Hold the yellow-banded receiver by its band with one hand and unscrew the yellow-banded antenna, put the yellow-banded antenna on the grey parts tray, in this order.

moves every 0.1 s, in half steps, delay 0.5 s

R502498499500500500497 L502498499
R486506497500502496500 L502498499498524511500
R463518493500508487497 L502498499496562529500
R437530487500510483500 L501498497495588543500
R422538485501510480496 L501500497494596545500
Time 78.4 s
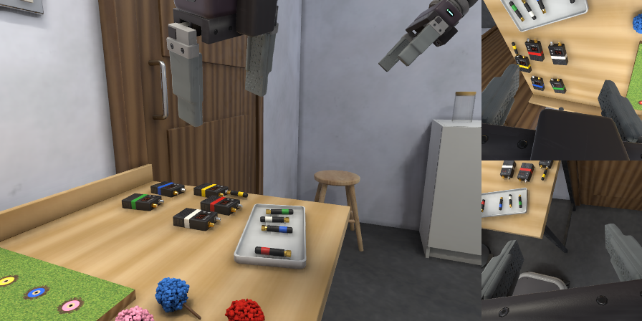C514 R579491424432573502508504600094e624381407 L496507344493590543431527433094e537398306

R412542482500510483500 L501498497492596546500
R407542481501512485497 L502498499492596548500
R407542481500512487500 L502498499494598547500
R407542481500512489497 L502498499494598545500
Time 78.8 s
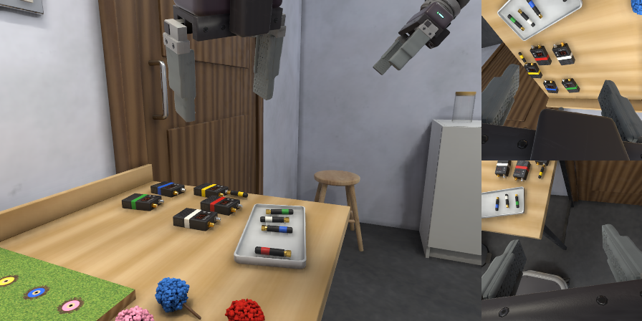C514 R574493424436577504512504599088e621382406 L496507344493590543412515455094e538398306

R406542482499512492500 L502498499492596546500
R404542483500510494497 L502498499492596546500
R404544483501510497500 L504498499494596545500
R402544484503512501497 L502498499494596545500
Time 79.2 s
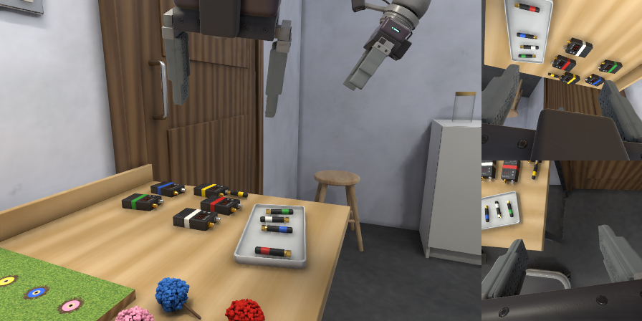C514 R555503421446584509520503598081e605387402 L496507344493590543404481523094e539399306

R403544485503512503500 L502498499492596548500
R403544485502510506497 L504498499492596546500
R405544487504510509500 L504498499492596546500
R406544488506510511496e478610476 L502498499494596545500e502508499
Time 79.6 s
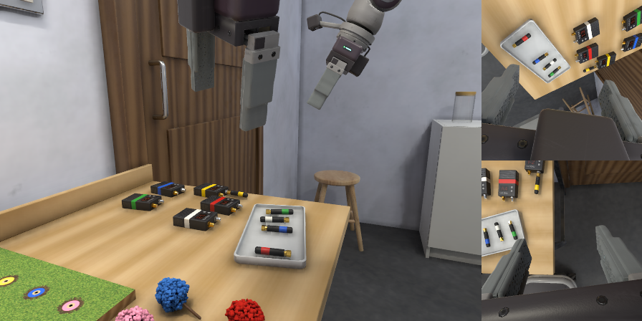C514 R535512417453587512528502596075e590397398 L495507344493590543452459578094e541401305

R407546492507512512500 L502498499494598545500
R406550495508512514497 L502500499492596546500
R419548501508512516500 L500498500494572536500
R439542504509510518500 L503498501498534518500
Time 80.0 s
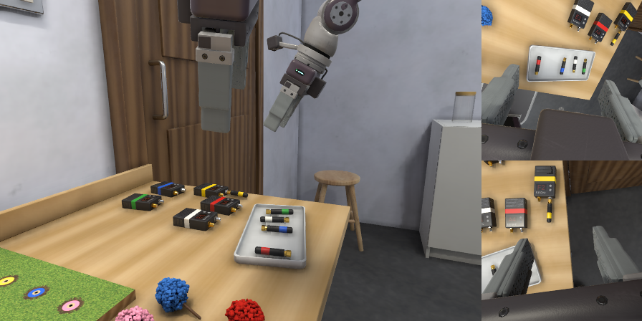C514 R514522414453586517535501594069e584416391 L496507343493590543527460588094e543403304

R463528505508508514500
R486512503505504509500e494528496
hold
L502498499
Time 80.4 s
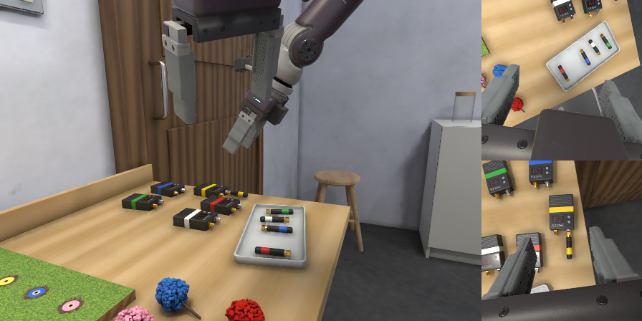C514 R494533413448582524543500590062e578439387 L495507343493590543586483549094e545404304

hold
hold
R503496501e498500501 Le506508500
R504494500 L504496500
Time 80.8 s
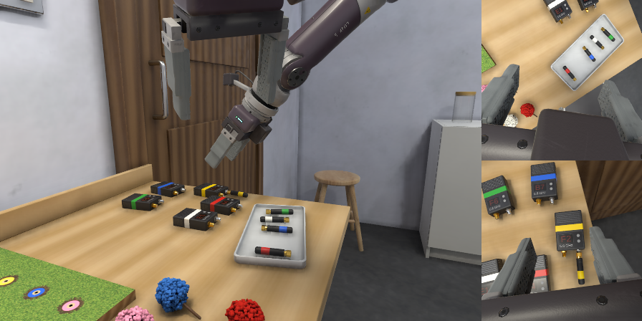C514 R487538414444577530547499588062e576454385 L496507344493590543590487542094e545405304

hold
hold
hold
R501504502 L502498499
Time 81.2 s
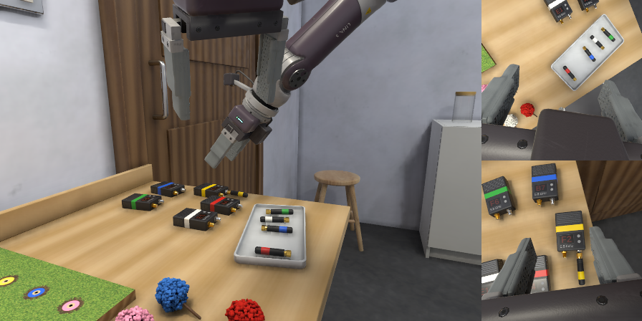C514 R487538414443577530547499588062e576453385 L496507343493590543590487542094e545404304

R492524512
R483550523498500501500
R473568530
R466574528498502501497
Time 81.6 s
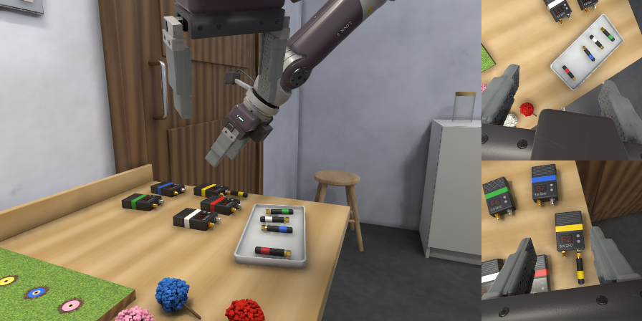C514 R488537414443577530547499588062e576453385 L496506344493590543590487542094e546405304

R469560520
R481540512501500502460
R491518505501500504460
R503510501501500502490
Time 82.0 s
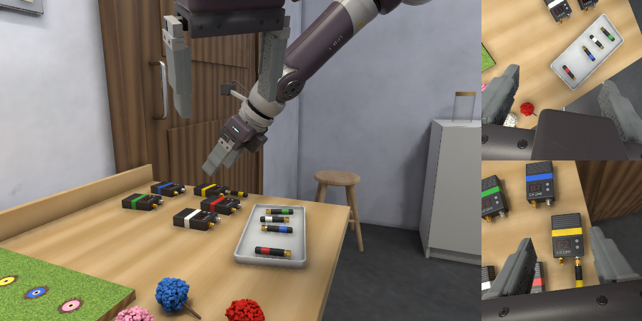C514 R485545417444577530547500588062e573457387 L496506343493590543590487542094e546405303

R504510500500500500490
R504510500500500500490
hold
hold
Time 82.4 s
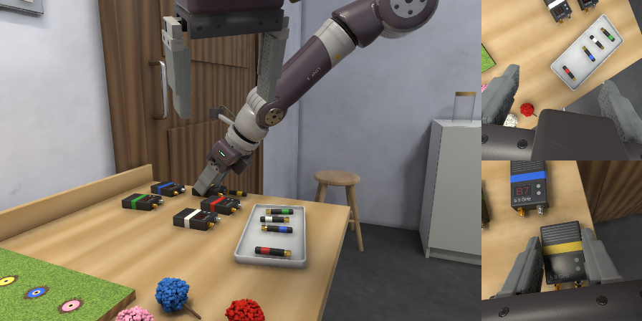C514 R479555421444577530547500588044e567470390 L496506343493590543590487542094e546405303

hold
hold
hold
R504502500e491486504
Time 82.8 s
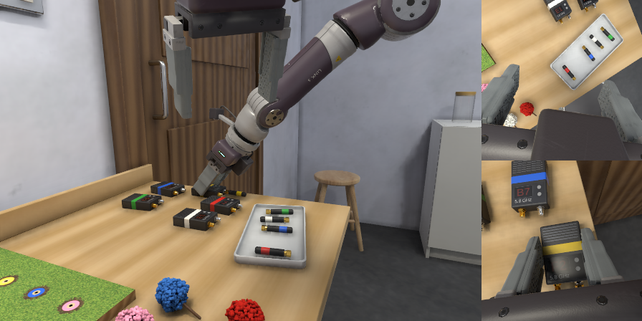C514 R479555421443576530547501588044e567471390 L496506343493590543590487542094e546405304

R504494500497502499500
R504486500488510502500
R506476498479518506500
R505466496473522508500
R506464493472522506500
R507464491472522506500
R507464489472522506500
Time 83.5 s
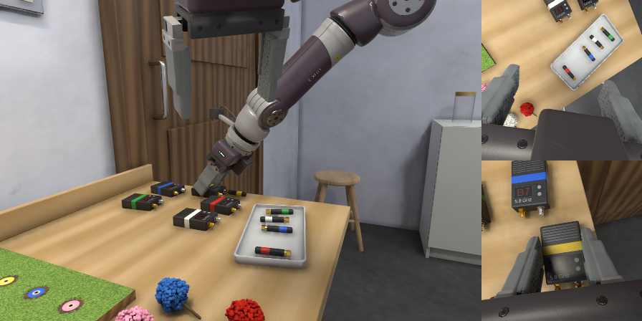C514 R479555421443577530548501588044e565469390 L496507343493590543590487542094e546405304

R508464488472524506500
R511462485472524506500 L503498503501502502491
R514462482473522508500 L513502518506504511500
R516464479471522509500 L523508538514508520490
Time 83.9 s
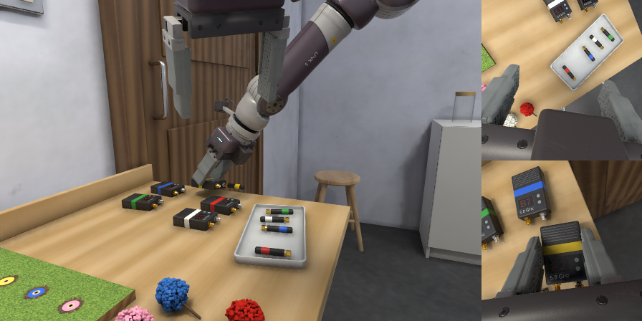C514 R479550420443579525559518579044e564460392 L496506343493590543590487542094e546405303

R519470476471524507500 L531514554516508526500
R520474473472522506500e498460501 L533518565517508528491e524520508
R519478471472522506500 L528524573519508527500
R517484472471522507500 L520530576518510525491
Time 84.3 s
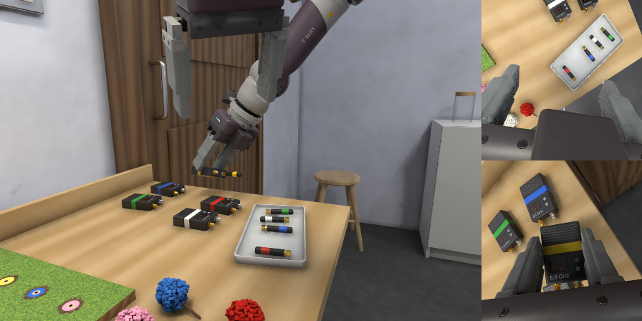C514 R480543418443580518570535563044e562449394 L496506344493590544590487542086e546405304

R516490475471522507500 L506534577519510527500
R517490477473522508500 L494536575519508527490
R515494477473522508500 L485534568519508527500
R512496481472524506500 L482530560519510527492
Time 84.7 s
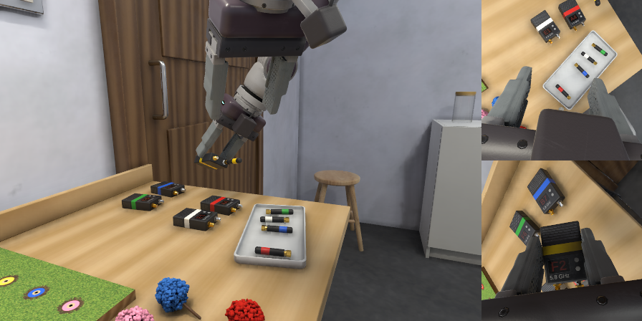C514 R483537414441580512576550542044e561438394 L501509354482583553593498535068e553409306

R509496484472522506500 L482524548519508527500
R508496486473520508500 L485516534518508525500e488552513
R507496491482514504500 L491506516512504519500
hold
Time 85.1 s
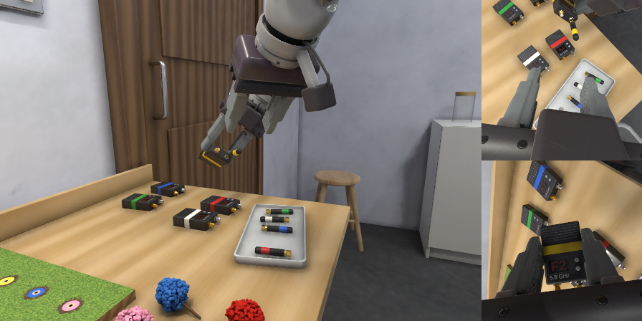C514 R485534409438578506577561518044e561433394 L502517370472571564595511530049e558423310

L502496499
hold
hold
hold
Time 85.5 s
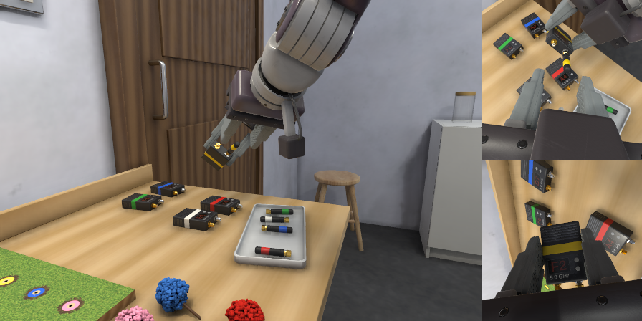C514 R487534405434575501575566493044e562432394 L499523381466557575594524525041e556436313

R502500499 L500500500
R501500497
hold
hold
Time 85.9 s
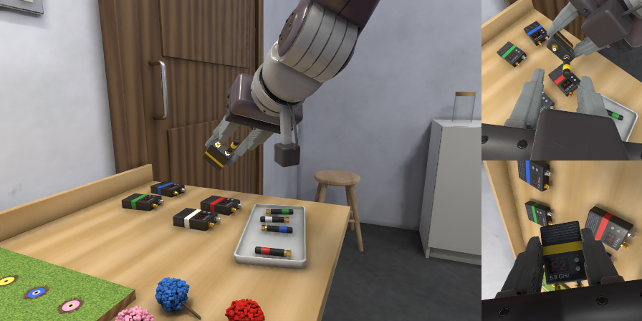C514 R487534405434575500575566489044e562432394 L498522382464554576593527525041e556438313

hold
L501506515502500499491e486504514
L501512530503500497481
L500516534504500494500
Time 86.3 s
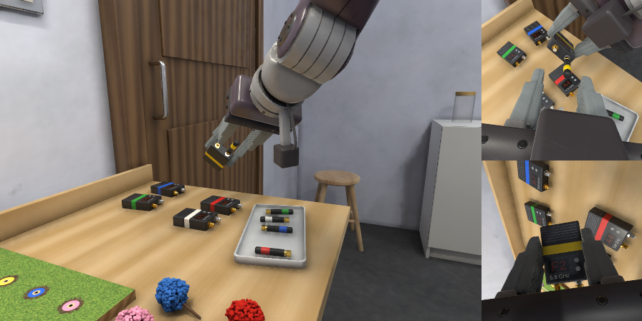C514 R487534405434575500575566489044e562432394 L498523382464554576593527525041e556438314

L497514527
L499508513
hold
hold
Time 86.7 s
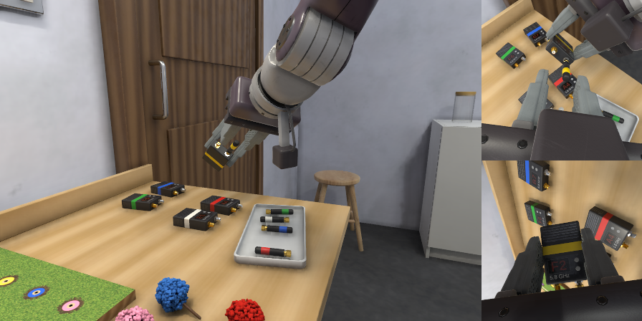C514 R487534405434575500575566490044e562432394 L498524384464554576593526526021e555438315

L502498499500500500478
hold
hold
hold
